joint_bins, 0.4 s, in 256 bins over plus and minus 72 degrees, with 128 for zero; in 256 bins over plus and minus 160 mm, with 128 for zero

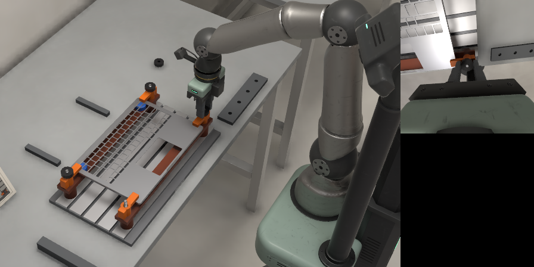R joints 11 3 13 125 -1 53 4, 403 9 102, 0 0 -100, -2 -100 0, 28. Torso joints 448. Base. Camera -190 1128 1349, 32 -60 -73, -85 -52 5

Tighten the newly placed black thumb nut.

124 128 124 128 128 128 218 52 128 128 128 128
